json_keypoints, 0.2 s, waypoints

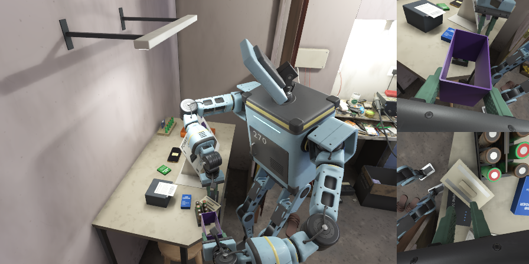R 378 -45 70, -2 2 -100, 97 -26 -2, 24. L 526 195 143, -27 -83 -49, -95 32 -1, 59. Base. Camera 833 641 973, -40 -73 -55, -87 49 -1
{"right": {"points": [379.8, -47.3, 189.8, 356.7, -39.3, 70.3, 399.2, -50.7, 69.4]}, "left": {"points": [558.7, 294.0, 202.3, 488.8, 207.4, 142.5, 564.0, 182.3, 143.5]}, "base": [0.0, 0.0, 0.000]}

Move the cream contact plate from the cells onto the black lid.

{"right": {"points": [384.2, -42.6, 189.8, 361.1, -38.7, 70.1, 404.8, -43.6, 69.6]}, "left": {"points": [562.3, 306.0, 202.5, 496.8, 218.0, 142.6, 563.2, 195.8, 143.4]}}
